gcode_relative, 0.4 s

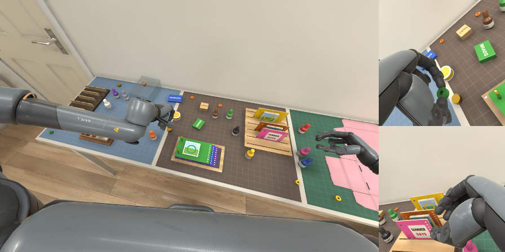R 405 -475 160, 29 79 -54, 95 -29 9, 21, tips 17 28 124, 25 66 125, 6 66 124, -13 40 67. L 478 127 125, -1 0 -100, -98 22 1, 5, tips 17 -30 107, 25 -60 109, 6 -44 66, -13 -42 59. Base. Head 4 56. Camera 121 5 640, 56 4 -83, 7 -100 0

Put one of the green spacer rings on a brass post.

T1 G91 G1 X0.0 Y0.0 Z0.0 A0.0 B0.0 C0.0 S20.4
T2 G91 G1 X-27.9 Y-55.0 Z-30.1 A0.2 B0.0 C-14.5 S0.0
